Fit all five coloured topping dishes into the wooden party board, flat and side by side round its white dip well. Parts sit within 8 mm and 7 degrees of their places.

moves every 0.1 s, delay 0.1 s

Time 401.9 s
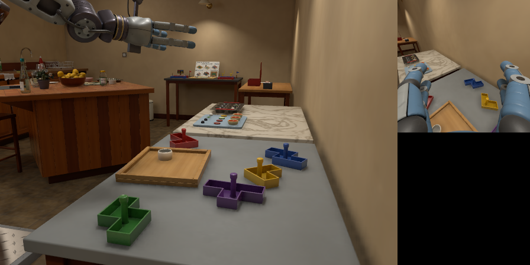C514 R483493482580514558559497419126t518426647i518574647m482574647r482426647e372453380

hold
B500500504
B500500515
B500500531
B500500546
B500500558
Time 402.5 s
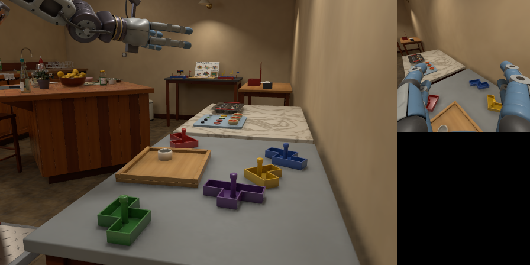C514 R476493496576514564565497424126t518426647i518574647m482574647r482426647e374453386

B500500567
B500500574
B500500577
B500500576
B500500571
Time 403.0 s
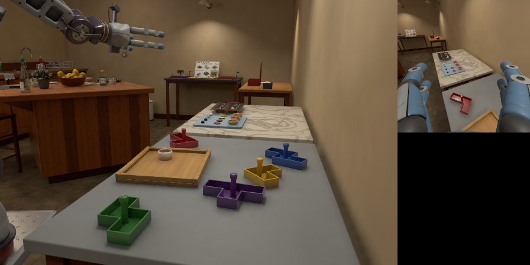C514 R446493538557514581582497443126t518426647i518574647m482574647r482426647e376453405

B500500563
B500500552
B500500539
B500500524
hold
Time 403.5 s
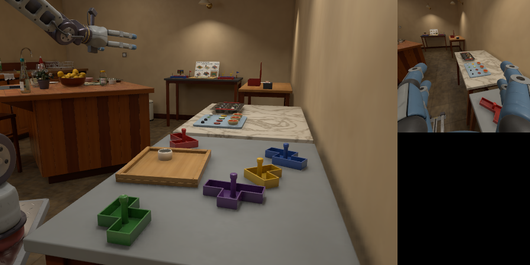C514 R422493561543514589590497457126t518426647i518574647m482574647r482426647e374453417

hold
hold
hold
hold
R505504503499500502500t500501500
R513509506497501505500t500504500i500496500m500496500r500504500
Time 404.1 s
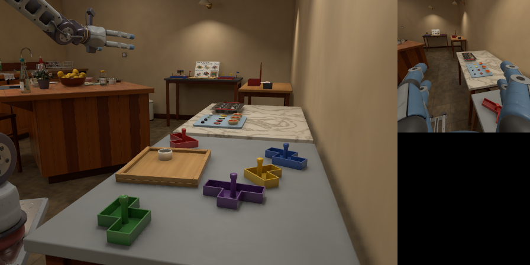C514 R421493561542514590591497458126t518426647i518574647m482574647r482426647e374453419

R524517511495502510500t500507500i500493500m500493500r500507500
R533523513493503514500t500509500i500490500m500490500r500510500
R539529515492503516500t500510500i500490500m500490500r500510500
R538530515492503517500t500508500i500490500m500490500r500510500
R529532519492502518500t500507500i500489500m500489500r500511500
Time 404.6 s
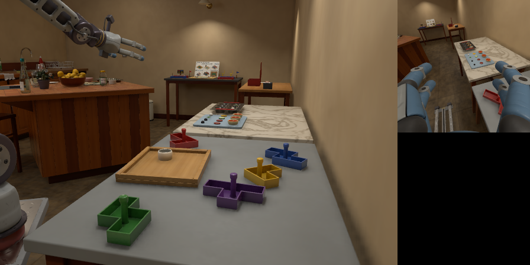C514 R433503567541530586589510455110t518437647i518563647m482563647r482437647e377453428

R517533524492500518500t500505500i500489500m500489500r500511500
R508534528492498518500t500506500i500489500m500489500r500511500
R503534528491497518500t500506500i500489500m500489500r500511500
R502535525490498518500t500507500i500489500m500489500r500511500
R504536520489500516500t500508500i500489500m500489500r500511500
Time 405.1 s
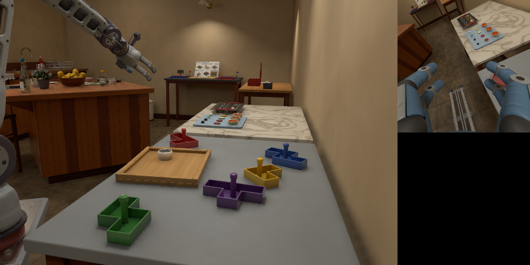C514 R441521579527554580583530452083t518447647i518547647m482547647r482453647e387456447

R507538513488503515500t500509500i500489500m500489500r500511500
R511538508486506513500t500509500i500488500m500488500r500512500
R516537502485508510500t500508500i500489500m500489500r500511500
R520535497485511507500t500509500i500495500m500495500r500505500
R523532493486513505500t500510500i500496500m500496500r500504500
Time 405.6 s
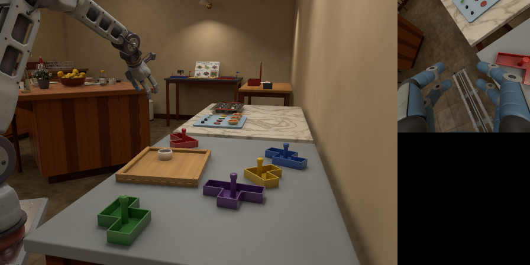C514 R445541585515576563570537439053t518461647i518530647m482530647r482470647e396463464

R526529491486514504500t500511500
R528526489487515502500t500505498i500490497m500490497r500510497
R528523488488515499500t500501500i500499500m500499500r500501500
R523517490491513498500t500501500
R519512492493511498500t500502501i500504501m500504501r500496501
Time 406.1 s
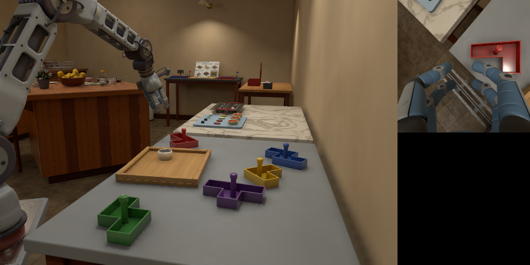C514 R459556579524589539550523417034t518472646i518522646m482522646r482478646e403470475

R516509493494509498500
R515509494495508498500t500501500
R515508493495508498500
R515507493496509497500
R516507493496509497500
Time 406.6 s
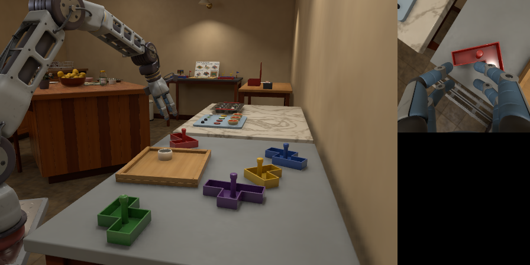C514 R468561575532592525536512408036t518474647i518526647m482526647r482474647e406475480

R516506493496509497500
R518507492495510496500
R518506491495510495500
R515505493496508496500
R510504495498506498500
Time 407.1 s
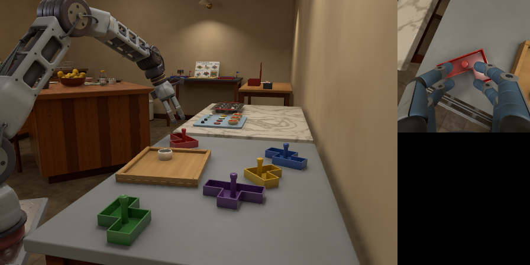C514 R478565570542590510519502402036t518474647i518526647m482526647r482474647e409480485

R505501498499503499500
hold
hold
hold
R496503504
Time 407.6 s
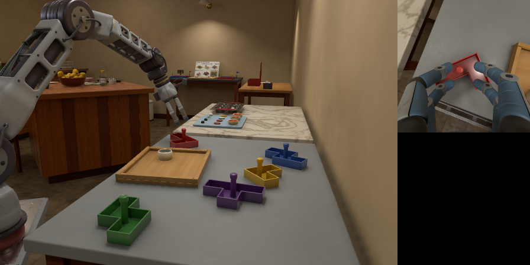C514 R480565570543590507515500401036t518474647i518526647m482526647r482474647e410480485

R493506507t500502500i500498500m500498500r500502500
R494512507t500503499i500495499m500495499r500505499
R498518503t500507498i500489497m500489497r500511497
R500525501t500503500i500498500m500498500r500502500
R500527500t500501500i500499500m500499500r500501500
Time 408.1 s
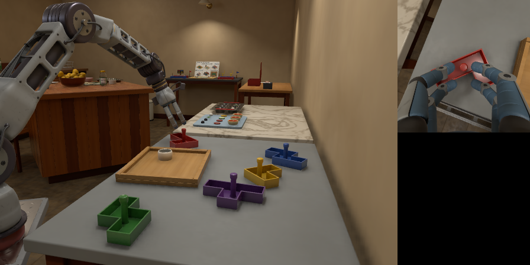C514 R478571572543590507515500401024t518479645i518519645m482519645r482481645e410482488

R500522500t500506499i500492498m500492498r500508498
R500514500t500501501i500499501m500499501r500501501
R500506500t500501500i500499500m500499500r500501500
Rt500506498i500491497m500491497r500509497
Rt500514495i500480492m500481492r500519492
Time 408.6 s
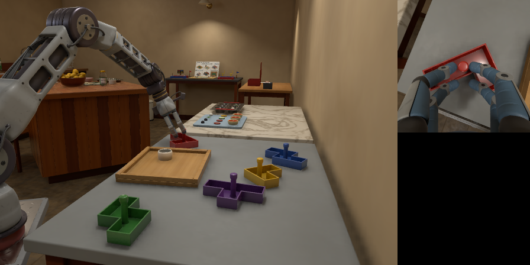C514 R478579572543590507515500401020t518481646i518517646m482517646r482483646e411485490

R500500500t500509497i500487495m500487495r500513495
Rt500513494i500481491m500487494r500513494
Rt500515493i500479490m500488494r500512494
Rt500516493i500478490m500486494r500514494
Rm500487494r500513494
R500496500
R500491500t500515494
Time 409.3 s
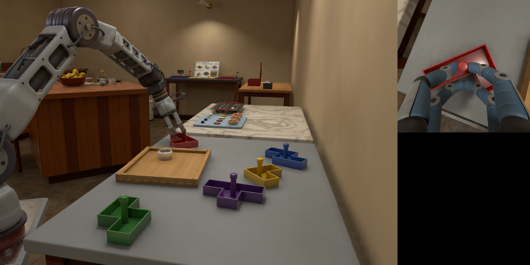C514 R478579572543590507515500401013t518485645i518514645m482505642r482495642e411485490

R500483500500500499500
R500480500
R499484500
hold
hold
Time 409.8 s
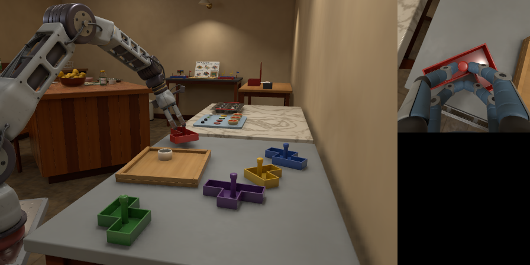C514 R478572572544590507515500401013t518485645i518514645m482505642r482495642e410483488

hold
hold
R500496498500498500500
R499492495499495500500
R497490489499489500500
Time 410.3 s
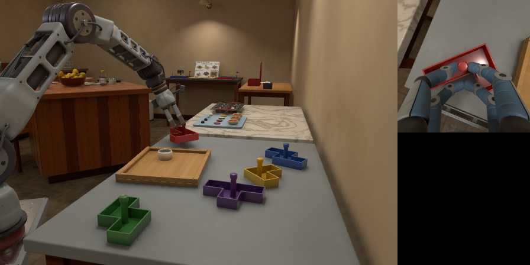C514 R478572571543590508517500402013t518485645i518514645m482505642r482495642e410482488

R495492485500485500500
R494493482500482500500
R495495481499481500500
R495496481499480500500
R495496481500480500500
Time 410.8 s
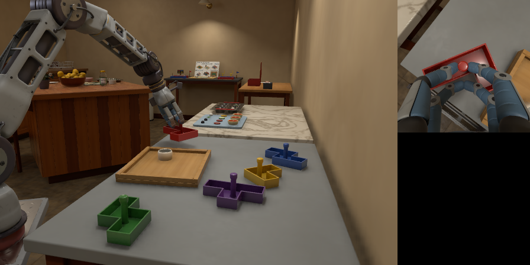C514 R475568563540590519545499411013t518485645i518514645m482505642r482495642e407474478

R495496481500480501500
R495497481500480501500
R496498482499480500500
R496498482499480500500
R496498482499480500500
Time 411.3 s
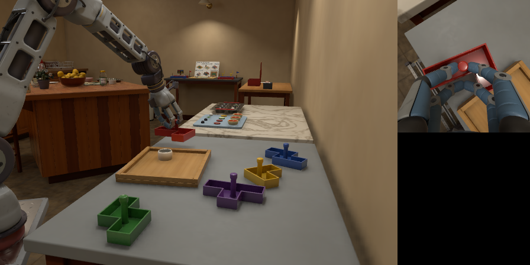C514 R473567554530590531573499432013t518485645i518514645m482505642r482495642e406467466

R497499482500480500500
R496499483500479500500
R497499483499479500500
R496498483499480500500
R497499483500480500500
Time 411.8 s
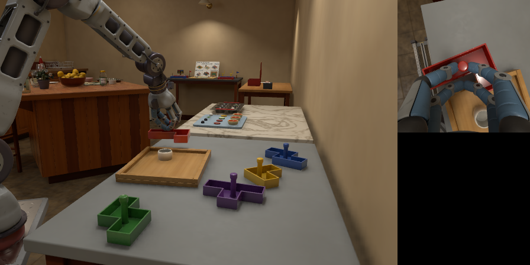C514 R471567545517590539593499462013t518485645i518514645m482505642r482495642e406464459

R497500483500480500500
R498499484499479500500
R497498484499479500500
R497499484500480501500
R497500485500480501500
